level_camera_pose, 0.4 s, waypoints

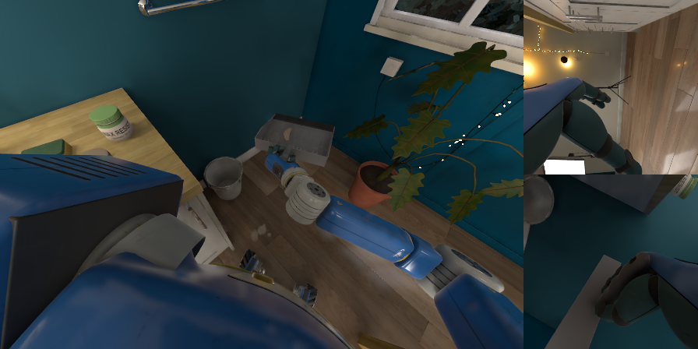R 78 412 369, 41 33 85, -90 0 43, 17, tips 16 31 124, 22 62 125, 4 63 125. L -321 782 -209, 20 66 -73, 85 25 46, 96, tips 15 12 123, 21 -106 124, 4 -106 125. Base. Camera 1292, 0 82 57, 100 0 0
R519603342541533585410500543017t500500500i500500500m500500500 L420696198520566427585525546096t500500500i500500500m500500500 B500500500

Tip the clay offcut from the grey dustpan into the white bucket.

R519603342541532585410500543002t501522492i499488496m500493497 L420696198520566428585525546096 B556501509
